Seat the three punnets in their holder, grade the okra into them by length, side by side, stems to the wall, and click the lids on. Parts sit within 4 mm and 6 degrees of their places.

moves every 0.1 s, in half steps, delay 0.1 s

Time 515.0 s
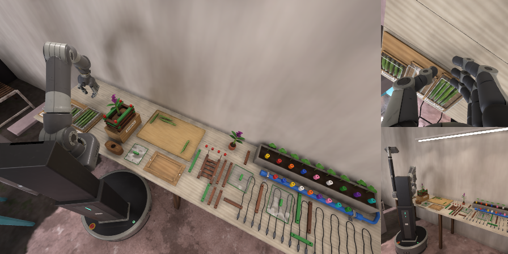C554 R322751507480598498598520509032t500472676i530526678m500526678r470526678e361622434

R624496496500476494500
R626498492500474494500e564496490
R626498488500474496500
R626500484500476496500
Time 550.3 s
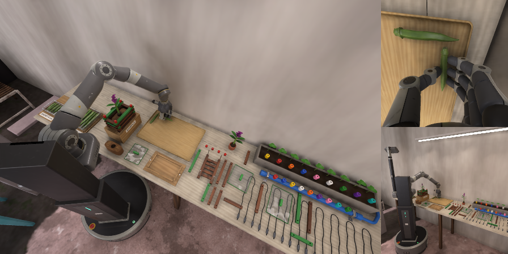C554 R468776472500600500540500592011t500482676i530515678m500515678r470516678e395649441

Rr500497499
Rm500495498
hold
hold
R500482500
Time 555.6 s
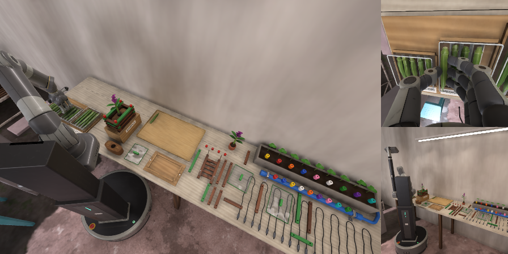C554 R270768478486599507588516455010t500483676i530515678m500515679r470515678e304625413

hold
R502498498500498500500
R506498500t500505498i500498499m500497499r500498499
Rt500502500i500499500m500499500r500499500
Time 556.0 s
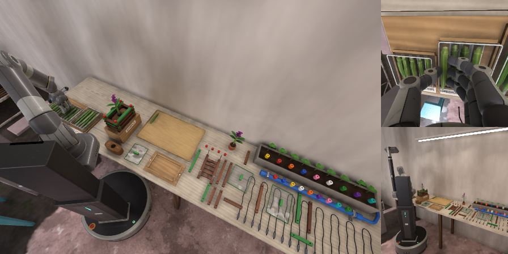C554 R270768478486599507588516455010t500483676i530515678m500515679r470515678e305625413

Rt500499500i500501500m500501500r500501500
Rt500498500i500502500m500502500r500502500
Rt500497500i500504500m500503500r500504500
Rt500495500i500505500m500505500r500505500
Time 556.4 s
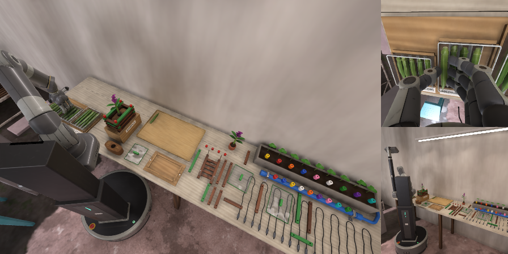C554 R270768478486599507588516455014t500481677i530517678m500517679r470517678e305625413

Rt500494499i500505500m500506499r500505500
Rt500496499m500504499
hold
hold
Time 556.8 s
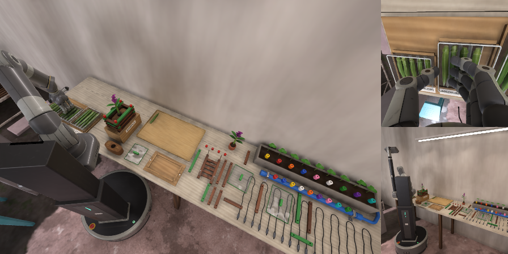C554 R270768478486599507588516455024t500475676i530522678m500523678r470522678e305625413

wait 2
R500482498
R506464500500502500500t500497500i500504500m500503500r500504500
R538466512500520500500
R576482522498540498500t500497500
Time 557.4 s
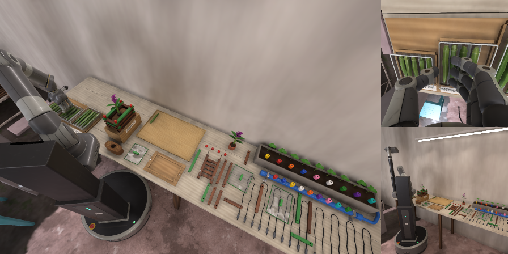C554 R271764478486599507588516455025t500475676i530523678m500523678r470523678e306622411

R604492532498556498500
R616498534498564498500
R620500534498566498500
R622500536496566498500
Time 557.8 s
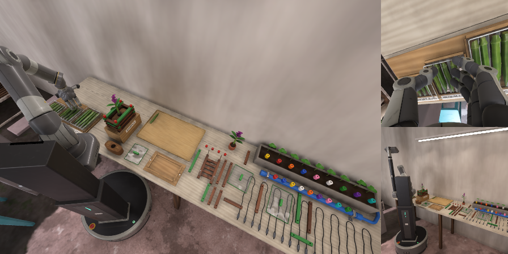C554 R295761485491599511559514420030t500472676i530526678m500526678r470526678e311619413

R622500536496566498500e522508524
R622500534496564498500e522510526
R622500530496564498500e520514528
R622500528498566498500e522516530
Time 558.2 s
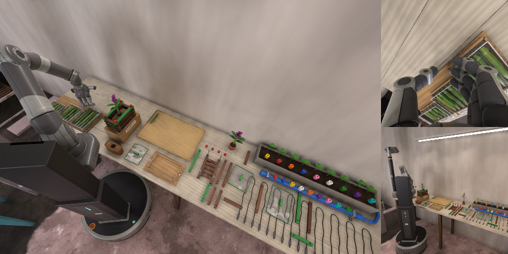C554 R322761493498599511512511401031t500472676i530526678m500526678r470526678e316621419

R624500526498566498500e526518532
R624500524498566500500
R624498520498566500500
R624500514496564500500
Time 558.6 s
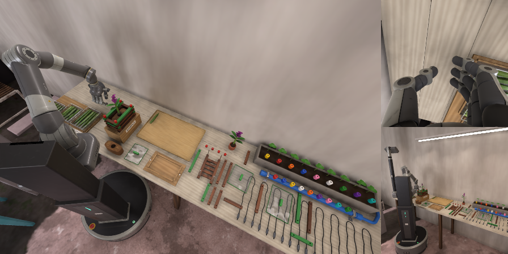C554 R350761499503600508462509408031t500472676i530526678m500526678r470526678e322626427

R626500510496564502500
R628500506498566502500
R628500500500566502500
R626500494498564502500
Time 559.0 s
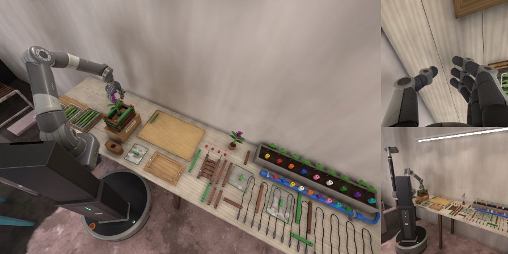C554 R378761501505600504422506438031t500472676i530526678m500526678r470526678e333631435

R626500486498562502500
R626498480500560502500
R624500468500560502500
R620500458500558502500
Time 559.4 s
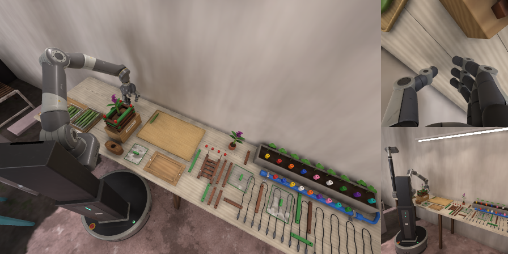C554 R406761498503600501402503482031t500472676i530526678m500526678r470526678e348636441

R614500448500554502500e572504508
R612498440500550502500
R604498428500546502500
R594500418500540502500
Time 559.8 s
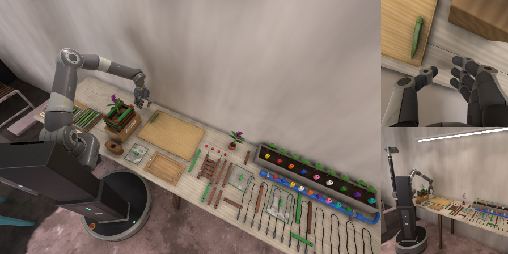C554 R429761488502600500402502518031t500472676i530526678m500526678r470526678e360637442

R580502418502532502500
R562506428502524500500
R536520454500514500500
R512530482
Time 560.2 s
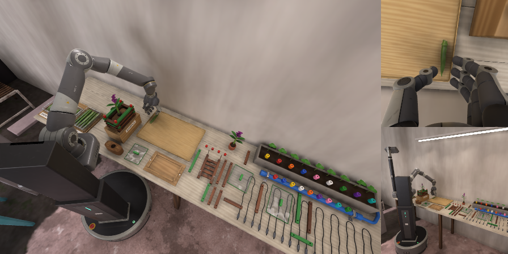C554 R448762469500600501410500544031t500472676i530526678m500526678r470526678e373636441

R502522496
hold
hold
hold
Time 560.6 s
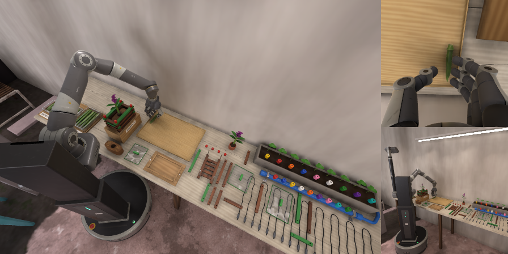C554 R449766468500600500411500545031t500472676i530526678m500526678r470526678e374638442

R498520500
R498540498500502500500
R500538498
R504522498
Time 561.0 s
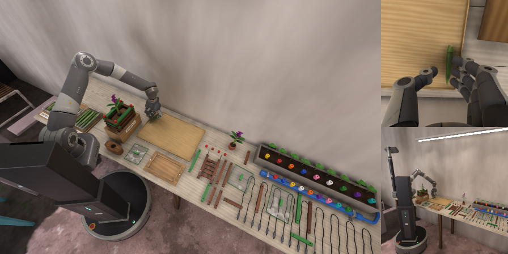C554 R448771468500600500411500546031t500472676i530526678m500526678r470526678e375642444

R512510492
R524502486
R532500484
R530500486
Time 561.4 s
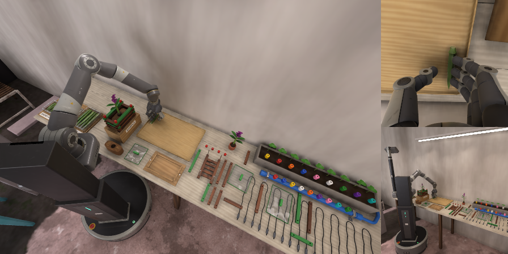C554 R452773466500600500411500546031t500472676i530526678m500526678r470526678e379643443

R510496496
R490492504
R480500510
R480512510
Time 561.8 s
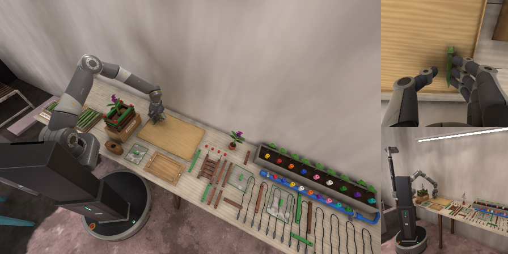C554 R454773465500600500411500546031t500472676i530526678m500526678r470526678e379643443

R488520506
R496520502
R500512500
hold
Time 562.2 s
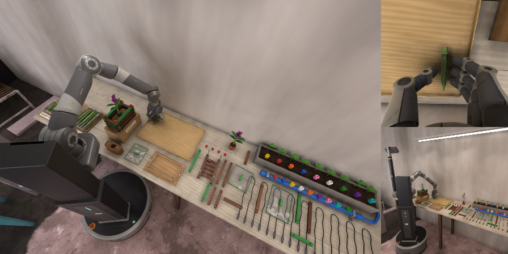C554 R451776467500600500411500546031t500472676i530526678m500526678r470526678e378645444

hold
Rt500505500i500495500m500495500r500496500
hold
Rt500505500i500495500m500495500r500496500
Rt500505500i500495500m500495500r500496500
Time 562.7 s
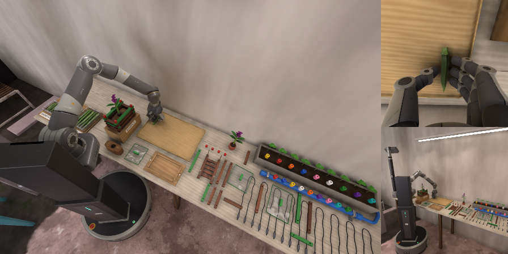C554 R451777467500600500411500546024t500475676i530523678m500522678r470523678e378645444

Rt500505500i500495500m500495500r500496500
Rt500505500i500495500m500495500r500496500
Rt500505500i500495500m500495500r500496500
Rt500499500i500495500m500499500r500496500
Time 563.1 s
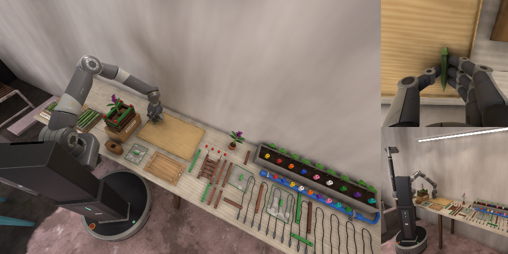C554 R451777467500600500411500546014t500480676i530517678m500517678r470519678e378645444

Rt500499500i500499500r500495500
Rt500503499i500499499m500498499r500500499
Rt500508498i500498499m500496499r500500499
Rt500509497
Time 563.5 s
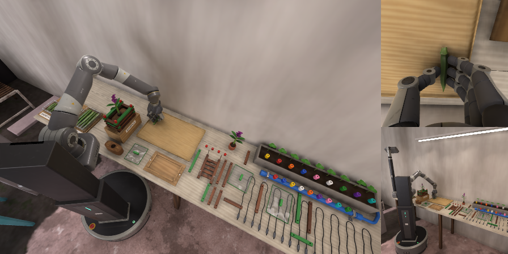C554 R451777467500600500411500546013t500480676i530515678m500516678r470517678e378645444

Rt500507498i500497499m500496499r500498500
Rr500497499
Rm500495498
hold
